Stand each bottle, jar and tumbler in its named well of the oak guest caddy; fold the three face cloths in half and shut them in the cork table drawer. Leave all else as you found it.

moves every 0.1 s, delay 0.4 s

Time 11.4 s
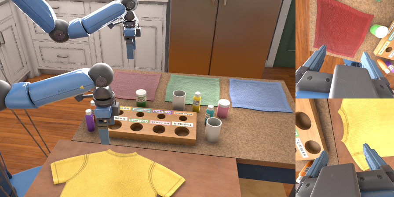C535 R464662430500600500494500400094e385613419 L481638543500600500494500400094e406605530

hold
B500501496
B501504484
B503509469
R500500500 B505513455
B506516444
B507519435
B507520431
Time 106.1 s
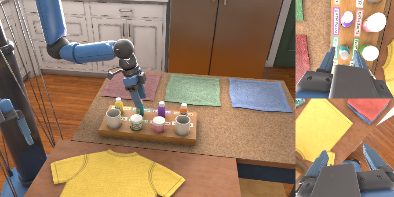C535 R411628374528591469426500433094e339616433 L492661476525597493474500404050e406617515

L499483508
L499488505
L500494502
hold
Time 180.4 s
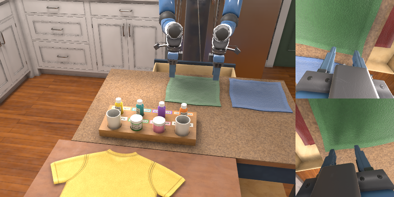C535 R531676556500600498484497401050e529629637 L585675547500600498516502599046e615628622

R499511493 L499512493
R499508496 L500508497
L500504499
hold
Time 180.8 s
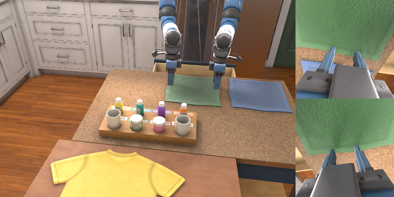C535 R529680544500600500484500401050e528618624 L584679534500600500516500599049e611617609

hold
hold
hold
R501502500 L500501500
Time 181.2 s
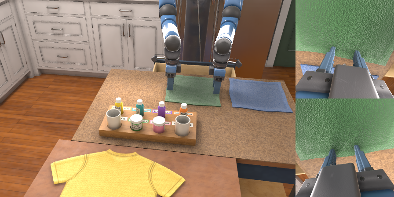C535 R528684542500600500484500401050e528615621 L584683532500600500516500599049e611614606

R500503500 L500503500
R500503500 L500503500
R500503501 L500503500
R500504501 L500503500
hold
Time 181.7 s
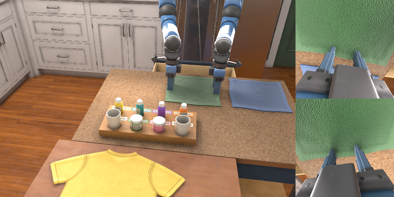C535 R529684542500600500484500401050e528615621 L584684532500600500516500599049e610614606

R500504500
R500504500501500500494 L500502500500500500494
L500503500
R500504501500500500500
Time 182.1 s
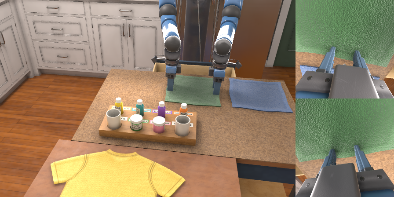C535 R528685542500600500484500401050e528615621 L584685532500600500516500599049e610613606

hold
hold
hold
R500504500500500500494 L500503500501500500494
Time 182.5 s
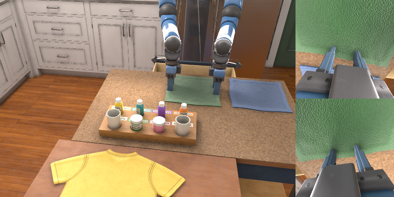C535 R528685542500600500484500401050e528615621 L584685532500600500516500599048e610614606

hold
R500504500501500500494 L500503500500500500494
hold
R500504500500500500494 L500504500500500500494
hold
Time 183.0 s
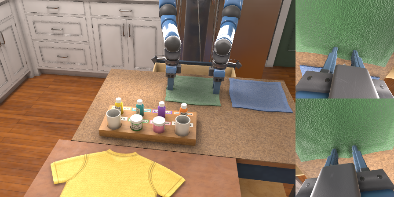C535 R529685542500600499484499401040e528615621 L584685532500600500516500599038e610613606

R500505501500500500497 L500503501
hold
R500505501501500500495 L500503500501500500494
hold
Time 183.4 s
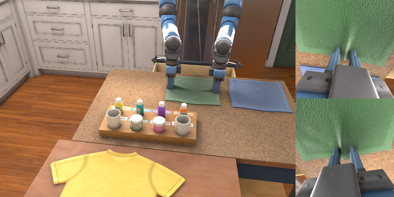C535 R529685542500600500484500401029e528615621 L584685532500600500516500599028e610613606

R500505501501500500494 L500504500500500500494
hold
R500505501500500500494 L500503500501500500494
hold
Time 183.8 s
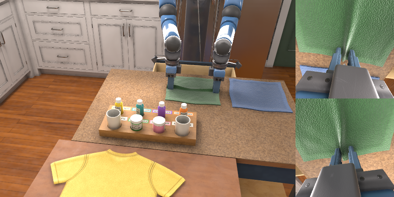C535 R529685542499600500484500401023e528615621 L584685532500600500516500599022e610613606

R499505501501500499496 L500504500500500500497
hold
R499506501500500500497 L500503501500500499497
hold
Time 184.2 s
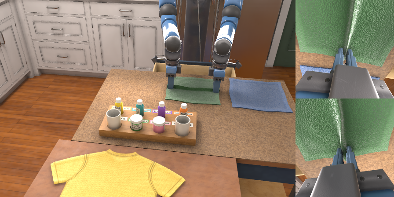C535 R529685542499600500484500401013e528615621 L584685532500600500516501599012e610613606

R500505501501500500497 L501504500501500500500
R500505501501500500497
R499504501501500500497 L500504500501500500497
R499505501501500500504
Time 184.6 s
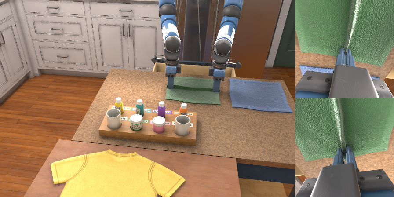C535 R529685542500600500484500401011e528615621 L584685532500600499516501599004e610614606

hold
L500504500500500500504
hold
hold
